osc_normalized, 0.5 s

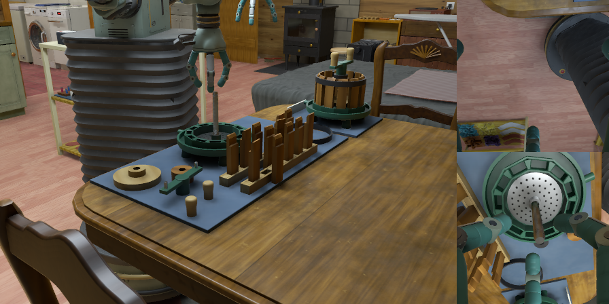R 377 -357 923, -1 4 -100, -30 95 5, 51, tips 0 -34 147, 29 16 146, -29 17 147. L 414 198 1043, 0 0 -100, 0 -100 0, 142, tips 0 82 147, 71 -41 147, -71 -41 147. Base. Camera 664 -1477 1186, -19 91 -37, 98 20 -1

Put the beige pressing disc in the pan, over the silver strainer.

[-0.331, -0.574, -0.339, -0.021, -0.007, -0.003, 0.23, 0.000, 0.000, 0.000, 0.000, 0.000, 0.000, 0.000, 0.000, 0.000, -0.004, -0.007, 0.003, 0.000, 0.000, 0.000, -1.00, 0.000, 0.000, 0.000, 0.000, 0.000, 0.000, 0.000, 0.000, 0.000, 0.000, 0.000, 0.000]
